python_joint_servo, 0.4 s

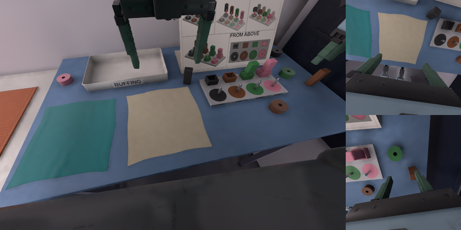R joints 128 65 -77 61 83 -107 -16, 537 -594 110, 1 0 -100, 19 -98 0, 60. L joints 152 8 -86 87 119 -98 83, 431 -29 225, 0 0 -100, 0 -100 0, 110. Torso joints 326. Base. Camera 209 -10 363, 54 -7 -84, -14 -99 0
right.servo_j([2.232, 1.131, -1.338, 1.064, 1.450, -1.860, -0.274])
right.gripper.move(0.060)
left.servo_j([2.650, 0.136, -1.505, 1.527, 2.077, -1.715, 1.446])
left.gripper.move(0.110)
torso.move(0.326)
base.move(0.000, 0.000, 0.000)

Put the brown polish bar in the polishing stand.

right.servo_j([2.220, 1.159, -1.332, 0.985, 1.414, -1.842, -0.417])
right.gripper.move(0.063)
left.servo_j([2.650, 0.136, -1.505, 1.526, 2.077, -1.716, 1.446])
